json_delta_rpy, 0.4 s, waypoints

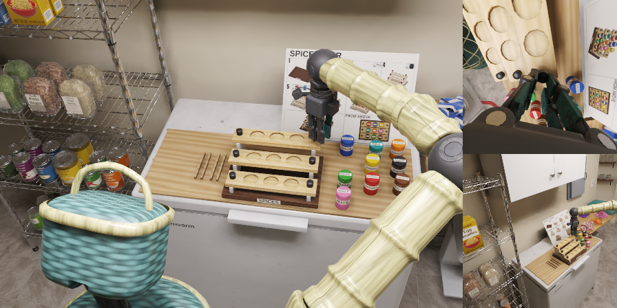R 767 -343 173, -1 -1 -100, 80 -60 0, 18. Camera -277 -271 1077, 72 14 -68, 11 -99 -8

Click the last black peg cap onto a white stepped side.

{"arm": {"position": {"x": 0.1, "y": -0.5, "z": -4.4}, "rotation": {"roll": 0.0, "pitch": -0.1, "yaw": 0.1}, "grip": 0.07}}
